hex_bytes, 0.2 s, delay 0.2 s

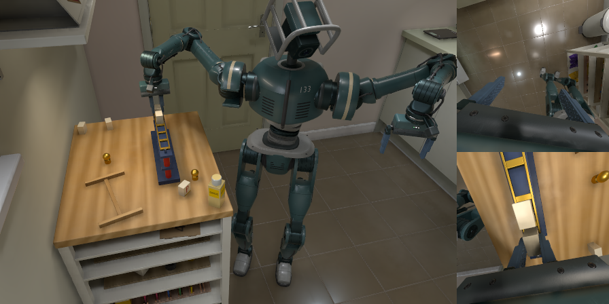R -273 699 1189, 1 100 -1, -96 1 -27, 25. L 562 636 846, 0 100 0, -98 0 20, 110. Base. Camera 1845, 1 61 79, 100 -2 0

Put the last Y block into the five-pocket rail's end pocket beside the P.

800800800800800800A5B800800800800800800000800800800
